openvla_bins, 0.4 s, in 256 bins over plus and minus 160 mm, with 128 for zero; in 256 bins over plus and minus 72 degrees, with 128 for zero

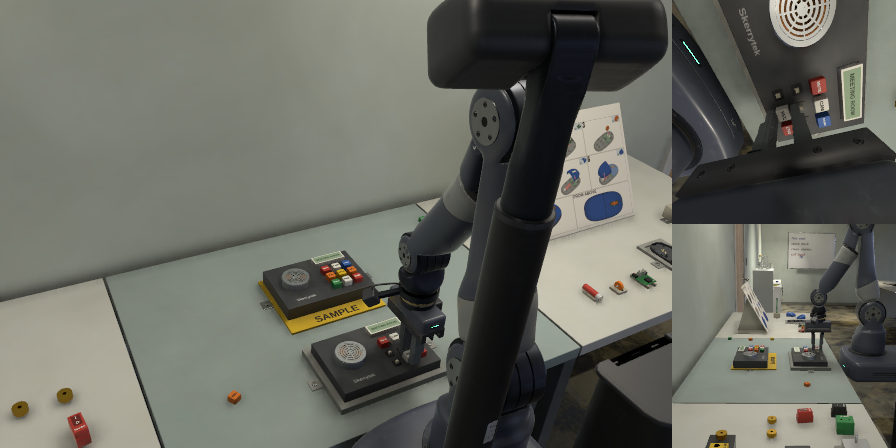R 135 233 1166, -4 85 53, -46 -49 74, 21. Base. Camera 869, 5 -84 -54

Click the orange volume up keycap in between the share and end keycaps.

129 127 127 128 128 128 75 128 128 128
